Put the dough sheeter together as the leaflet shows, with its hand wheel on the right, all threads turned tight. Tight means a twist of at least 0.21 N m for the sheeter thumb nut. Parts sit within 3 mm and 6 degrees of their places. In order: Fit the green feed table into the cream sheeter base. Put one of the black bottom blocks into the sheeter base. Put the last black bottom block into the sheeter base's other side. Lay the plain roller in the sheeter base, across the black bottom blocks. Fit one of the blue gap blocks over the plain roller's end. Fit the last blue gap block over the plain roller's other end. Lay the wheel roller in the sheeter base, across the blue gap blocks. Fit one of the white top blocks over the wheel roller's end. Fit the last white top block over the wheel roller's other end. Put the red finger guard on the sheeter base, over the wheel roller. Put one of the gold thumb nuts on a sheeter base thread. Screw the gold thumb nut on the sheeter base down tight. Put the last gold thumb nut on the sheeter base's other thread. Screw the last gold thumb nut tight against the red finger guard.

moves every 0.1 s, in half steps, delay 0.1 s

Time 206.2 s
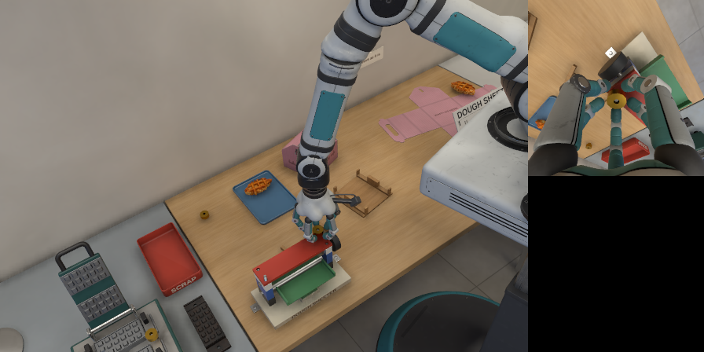C543 R506734441500600500420500441037t500474647i525492646m515521646r484522646l474491647e542576437

R504498499500392502500
R504498499500392502500
R502496500500392500500
R502496500500392500500
R502498500500392500500
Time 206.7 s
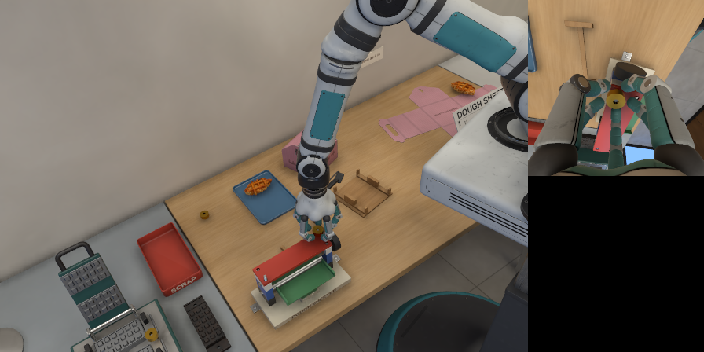C543 R506734441500600500507500400037t500474647i525492646m515521646r484522646l474491647e542576438

R502498500500394500500
R502498500500394502500
R504498499500392502500
R504498499500392500500
R502498500500412500500
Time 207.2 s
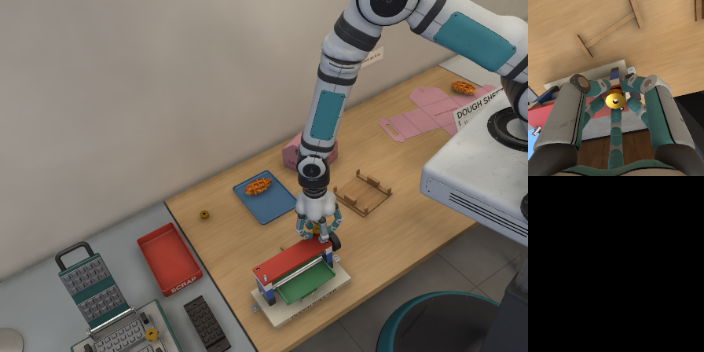C543 R506734441500600500588500452037t500474647i525492646m515521646r484522646l474491647e542576437

R502498500500454500500
hold
hold
Rt500502499i499501500m499499500r500499500l501501500
R502498500500502502500t500506499i496502500m497497500r502496500l504502500
R502498500500504502500t500509500i493503500m495494500r504494500l508503500
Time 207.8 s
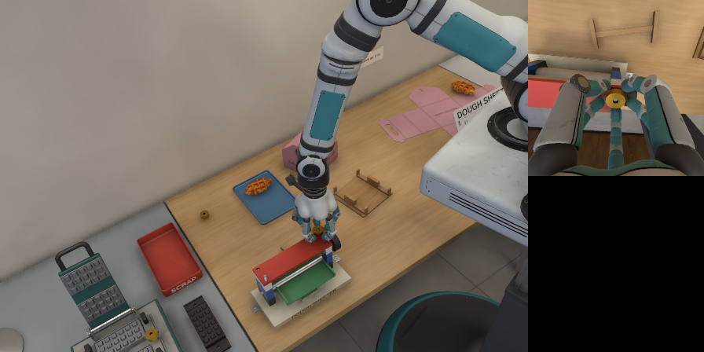C543 R506734441500600500595500470036t500475647i525492646m515521646r484522646l475492647e542576437

R502498500500508500500t500509500i490503500m494492500r506492500l510503500
R502498500500520500500t500502500i495501500m497496500r503496500l505501500
R504500499500536500500t500502499i498500499m499498499r501498499l502500499
R504500499500564500500t500507496i492503495m495493495r505493495l508502495
R504500501500590500500t500512494i486506491m491488491r509488491l515504491
